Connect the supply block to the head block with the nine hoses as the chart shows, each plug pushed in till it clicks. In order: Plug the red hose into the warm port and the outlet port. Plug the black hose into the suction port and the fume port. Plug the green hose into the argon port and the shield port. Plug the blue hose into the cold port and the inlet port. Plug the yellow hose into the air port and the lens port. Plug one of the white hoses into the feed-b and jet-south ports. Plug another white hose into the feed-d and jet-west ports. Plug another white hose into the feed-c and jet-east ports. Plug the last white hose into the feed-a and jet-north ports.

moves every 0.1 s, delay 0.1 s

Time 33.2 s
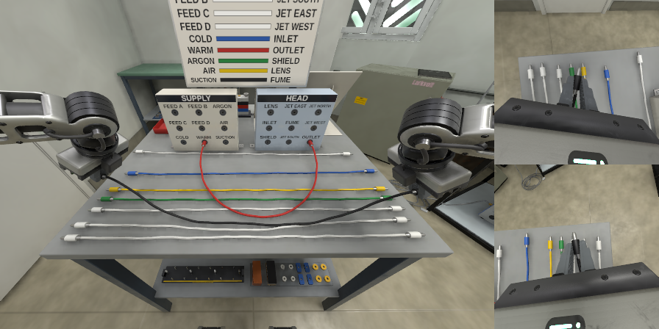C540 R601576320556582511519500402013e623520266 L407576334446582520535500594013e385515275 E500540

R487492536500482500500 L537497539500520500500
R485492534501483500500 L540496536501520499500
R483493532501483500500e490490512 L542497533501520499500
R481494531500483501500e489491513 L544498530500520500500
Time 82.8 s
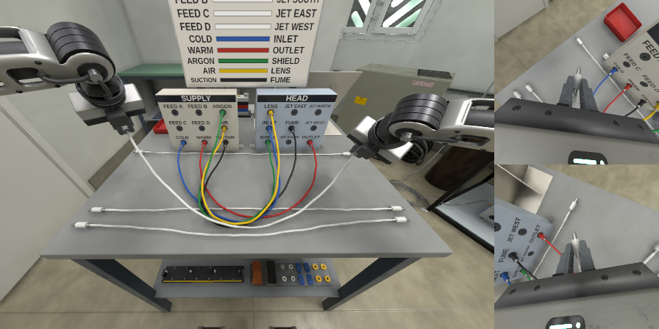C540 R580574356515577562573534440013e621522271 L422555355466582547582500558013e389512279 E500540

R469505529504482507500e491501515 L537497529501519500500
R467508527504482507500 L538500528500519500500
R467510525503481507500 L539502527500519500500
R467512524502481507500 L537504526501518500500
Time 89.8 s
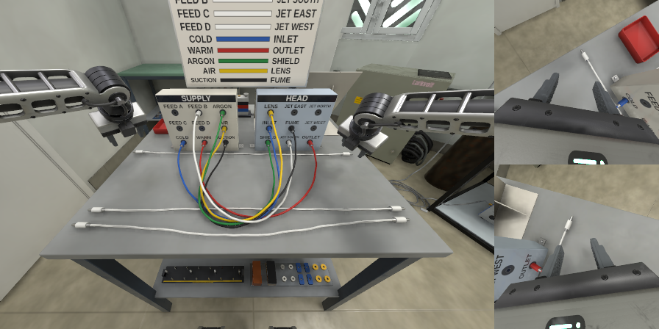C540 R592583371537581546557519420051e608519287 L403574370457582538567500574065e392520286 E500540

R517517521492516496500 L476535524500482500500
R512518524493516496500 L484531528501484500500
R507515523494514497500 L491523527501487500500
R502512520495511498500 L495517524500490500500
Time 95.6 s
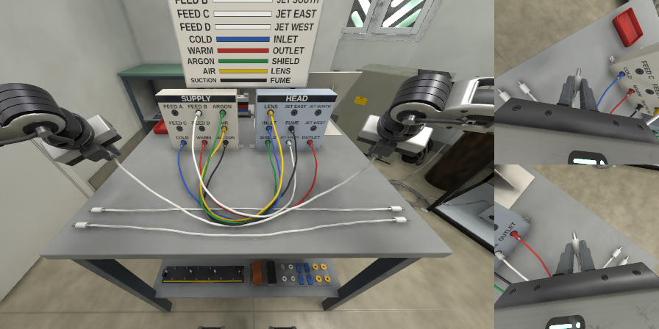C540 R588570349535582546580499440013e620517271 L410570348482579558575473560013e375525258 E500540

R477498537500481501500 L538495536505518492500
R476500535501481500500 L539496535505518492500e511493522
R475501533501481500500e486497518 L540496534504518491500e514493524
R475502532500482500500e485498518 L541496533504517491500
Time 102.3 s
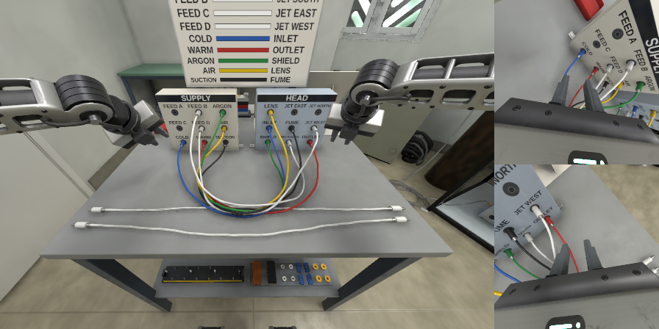C540 R572569361525584548589500454028e608511285 L435567359501574567578457546028e383518274 E500540

R514504467500518500500 L477507465495482506500
R515504467500517499500 L476508466494482506500
R516506468500517499500 L475509466494482506500
R517508469500518499500 L474510466494482506500e497498493
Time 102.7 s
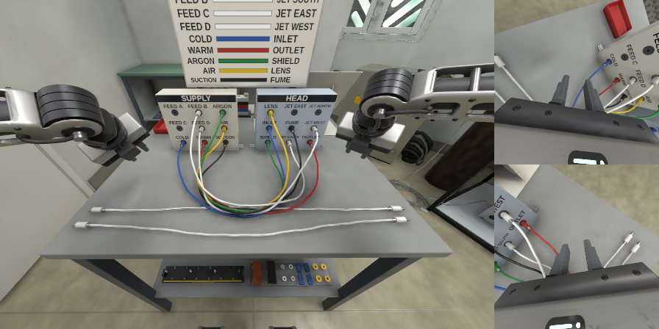C540 R578570346537584540574500433028e612511280 L425570344478578559566467568028e380518269 E500540

R518510470500518499500 L473512467493481505500e498499495
R519511470500518499500 L473513469492481505500
R520513471500518500500 L473515469492482504500
R521515472500518500500 L473515470493482504500
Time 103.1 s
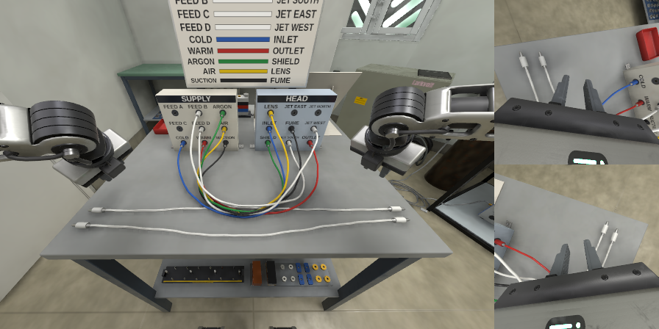C540 R586575333547583530554500416028e616513276 L414575331459580543547479585028e379519266 E500540

R522516473500518499500 L473516471493482504500
R522518475500519499500 L473519473492482503500
R522522476500519499500 L474522475492482502500
R521524479500518499500 L475524477492483502500
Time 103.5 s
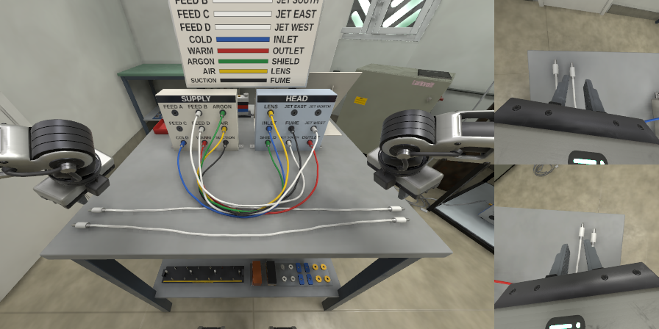C540 R595582322554583516528500404028e620518271 L402582319447582522524490597028e377523263 E500540

R517525483500516499500e502507498 L479524482493485501500
R513523488500514499500 L485523488495487501500
R508519494500509499500 L491520493497492501500
R505515497500505500500 L495515497498496500500
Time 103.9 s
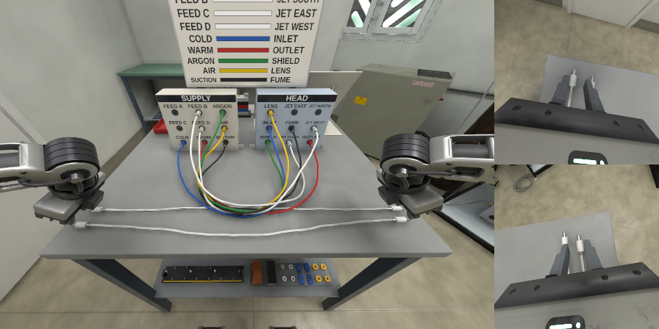C540 R602592316557582504506500400028e622521269 L395592312443582502503499600028e376526262 E500540

R502508499e501506500 L497508499
Re501505499
hold
hold
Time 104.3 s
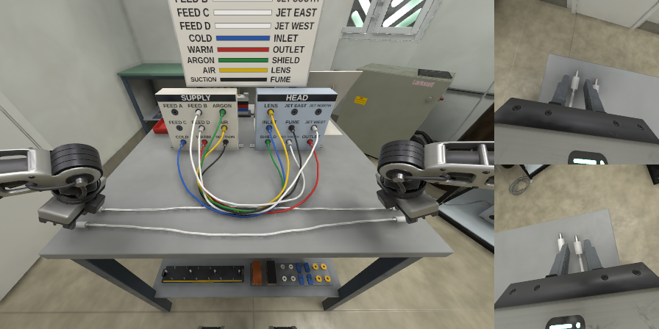C540 R603595315557582502504500400028e622523270 L393595311443582500501500600028e376527263 E500540

R500507500 L500507500
R500514501 L499514500
R500516501e499510505 L499516501
R499513500e500511503 L500513500e502503505
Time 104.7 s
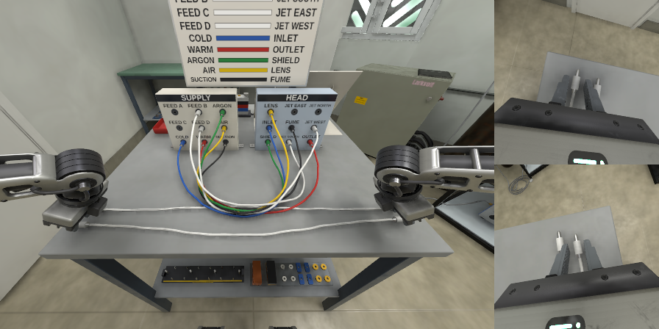C540 R603598316557582502504500400028e621524271 L393599311443582500501500600028e376528264 E500540

R500508499 L501507500e499505500
R500502500500500500500 L500503500e500504500
hold
hold
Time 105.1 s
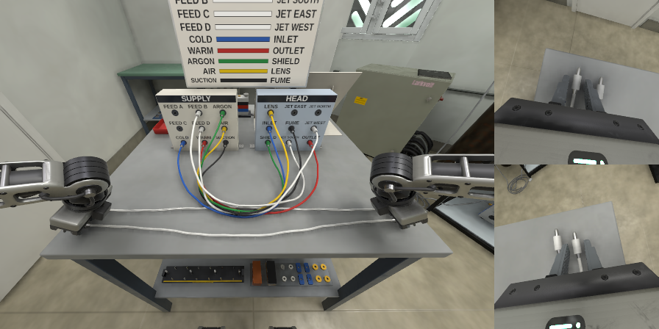C540 R603602316557582502504500400028e621528272 L393602311443582500501500600028e376530265 E500540

hold
R500500500500500500472 L500500500500501500472
hold
L500500500500500500500
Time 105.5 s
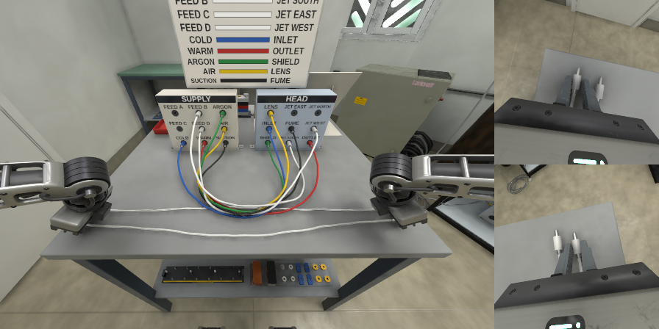C540 R603602315557582502504500400014e621528272 L393602311443582501502500600014e376530265 E500540

hold
hold
hold
R500489500 L500489499
R499477497 L501477498
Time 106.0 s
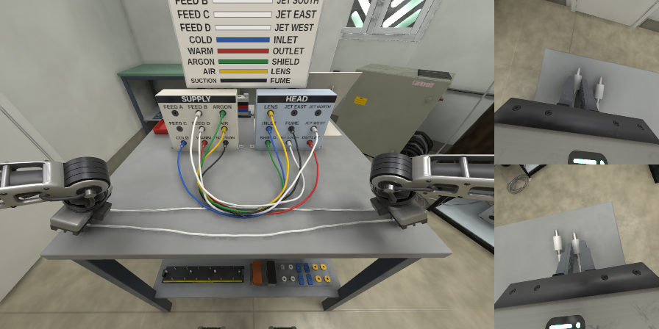C540 R603602315557582502504500400013e621528272 L393602311443582501501500600013e376530265 E500540

R499467487 L501467492
R499463478500499500500 L501463486500501500500
R498461482500496500500 L502462489500505500500
R496462494499491499500 L503465498500510501500
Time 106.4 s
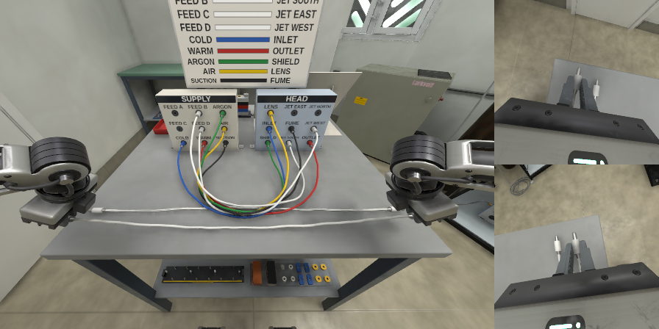C540 R602587309557582503505501400013e625526265 L394587308443582502503500600013e374528259 E500540

R494468514499486499500 L504474515499515501500
R492473529500483500500 L505482530500518500500
R491477537500482500500 L506487538500519500500
R490479539500482500500 L507489539500519500500e506488513
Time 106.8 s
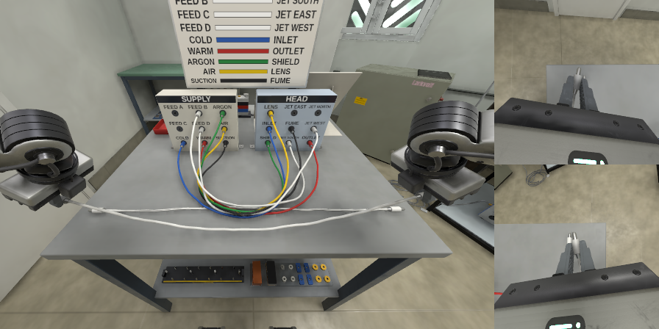C540 R599574316555582515526500403013e625523262 L396577315445582515526500597013e374526257 E500540

R488480539500482500500e491485513 L508490538500519500500
R486481538500481500500 L510490538501519500500
R483481537501481500500 L512492537501519500500
R480483537501481500500 L514493537500519500500
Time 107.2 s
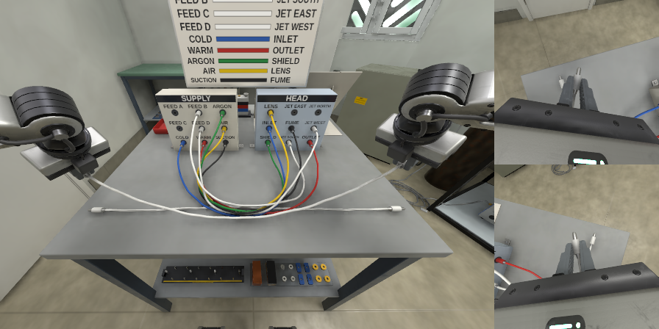C540 R594565333550582529551499414013e621516269 L400572332451582529552500586013e377521263 E500540

R477483536500481500500 L517494536500519500500
R474484534500481500500 L519494535501519500500
R472486533501481500500 L520495533501519500500
R471488533501481500500 L521496532500519500500
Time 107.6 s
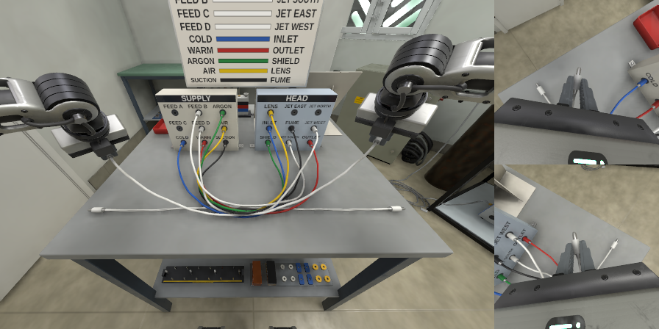C540 R583558348540582541573499432013e616512276 L407570347461582542573500568013e380519270 E500540

R469490532500481501500e484491516 L523498532500519499500
R467493531500481501500 L524499531500518499500
R465495530501481500500 L525500530500518500500
R464498529500481500500 L526501529501518500500
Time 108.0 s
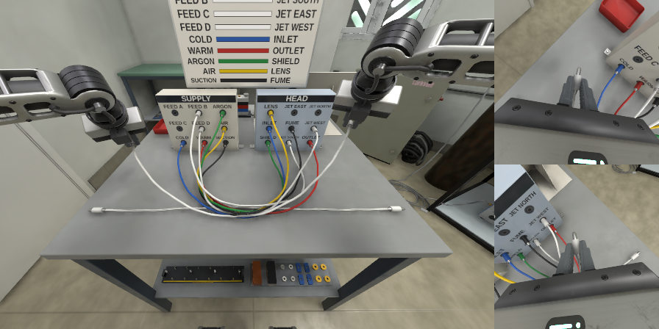C540 R570554362526582551589500454013e609509283 L417569361474582550589500546013e385517277 E500540

R464501527500481500500 L527502528501518500500
R464503527501481500500 L527504527500519500500e514499516
R464506527501481501500 L526506528500519500500e515501517
R466508528500482501500 L524508529500518500500e515504517
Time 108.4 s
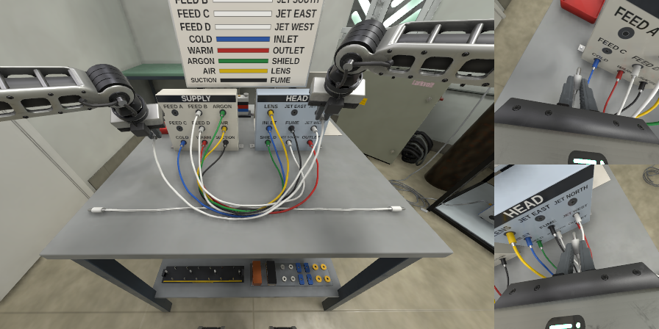C540 R554555374511582556598499481013e600510291 L428570373488582556598500520013e391517284 E500540

R473510527500485500500 L519511527500514499500e515507517
R480512525500490500500 L514512525501510499500
R488512520500495500500 L509511520501505500500
R494510514 L504509514
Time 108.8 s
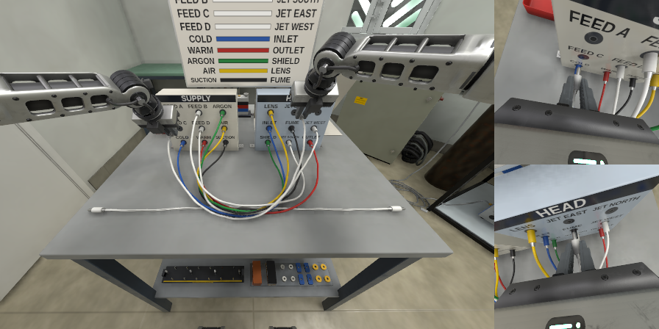C540 R543559385500582557600500500013e592513298 L436575384500582557600500501013e397520291 E500540

R499505507 L501505507
L500502502
L500500500500500500500
hold
hold
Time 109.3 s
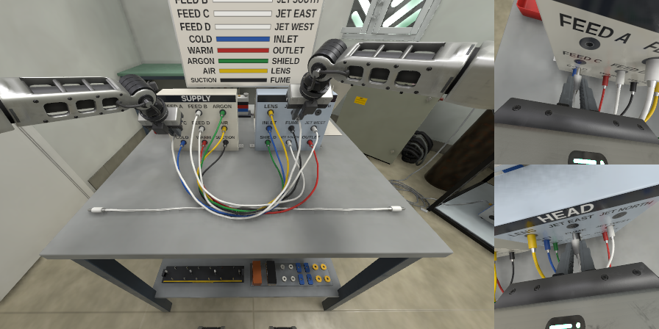C540 R543561387500582557600500501013e589515300 L437577387500582557600500501013e400521294 E500540

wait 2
R500500503 L499500502
R500500506 L499500505
R499500508 L500500508
R499500509 L501500509
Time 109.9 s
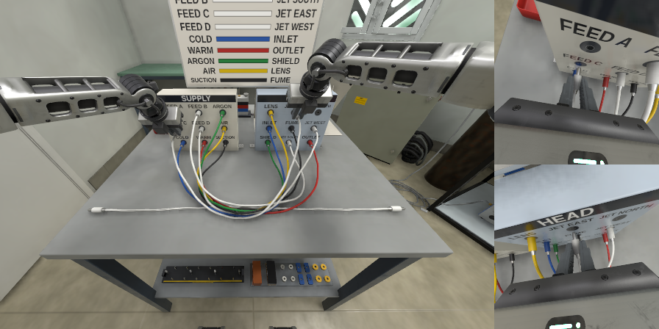C540 R543561389500582557600500501013e588515301 L436577388500582557600500501013e401522295 E500540

R500500511501500500500 L501500511
R501500513 L500500513
R500500515 L500500516
R500500517502500500500 L500500517502500500500
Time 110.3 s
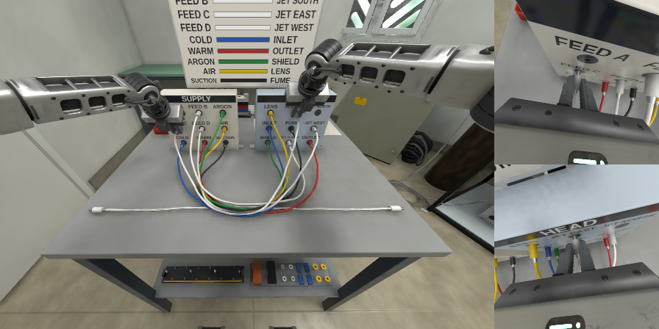C540 R543561393500582557600500501013e585517303 L436577393500583556600500501013e404523298 E500540

R500500515 L500499514
hold
hold
hold
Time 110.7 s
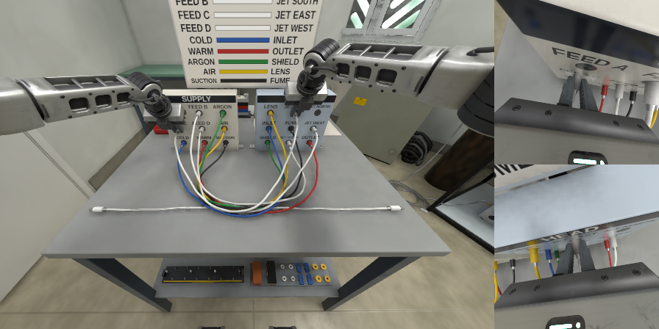C539 R543561395500583556600499500013e582517305 L436577395499583556600500501013e406524300 E500540

hold
R500500504501500500500 L500500504502500500500
R500500498 L500500499500500500500
R500500497500500500500 L500500498
L500500498
hold
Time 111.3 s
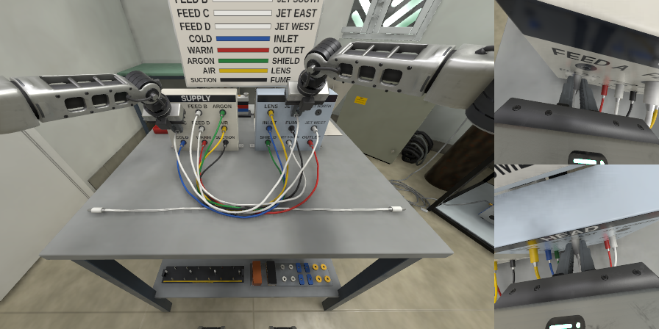C540 R543561394500582557600499500013e584517303 L436577393499583556600500501013e405523298 E500540

hold
R500500498500500500512 L500500498500500500512
hold
hold
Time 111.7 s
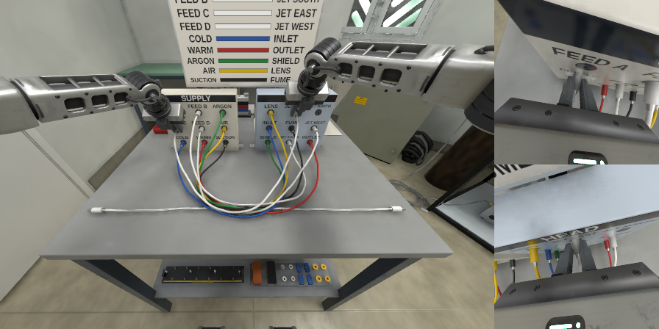C540 R543561394500582557600499500025e584517303 L436577393499582557600500501013e405523298 E500540

hold
hold
hold
R501494491 L500494491
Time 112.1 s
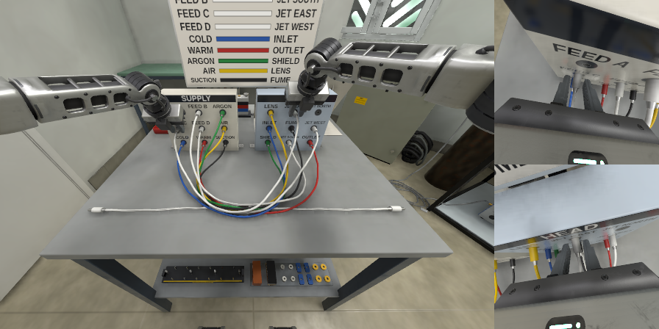C540 R543561394500582557600499500025e584517303 L436577393499583556600500501025e405523298 E500540

R503488481500501500500 L499488482500499500500
R508484472500506500500 L496484473500493500500
R513486469500512500500 L495486469500486500500
R518490467499516500500e517484484 L494489467500483500500
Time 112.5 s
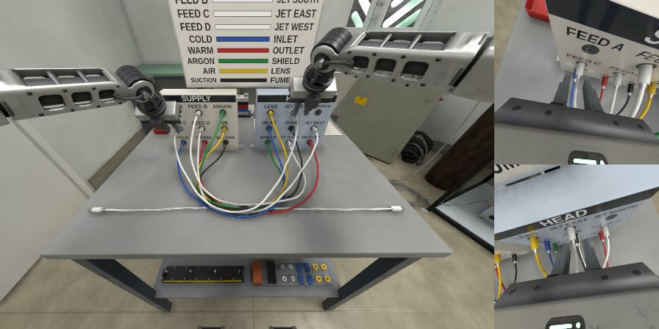C540 R545556385504582557600499494025e589513300 L435572384496583556600500508025e400520294 E500540

R522492467499517500503 L492492466500482500503e490486487
R525494467500518500500 L490495466499482500500
R527497467500518500500 L490496467499482500500
R529500468499519500500 L489499468500482500500
